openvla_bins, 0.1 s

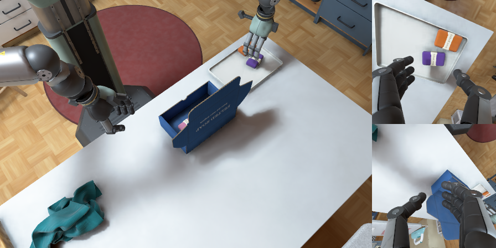R -185 -15 917, 37 36 86, 11 -93 35, 32, tips 0 -25 145, 23 24 146, 0 24 146, -23 24 147. L 275 -299 1201, 5 48 88, 58 -73 37, 82, tips 0 51 145, 23 -49 147, 0 -49 147, -23 -49 147. Base. Camera 1841, -4 -48 -88

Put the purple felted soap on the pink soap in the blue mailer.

128 128 128 128 128 128 65 128 128 128 128 128 128 128 128 128 128 128 128 129 135 142 128 128 127 168 128 128 128 128 128 128 128 128 128 128 128 128 128 128 128
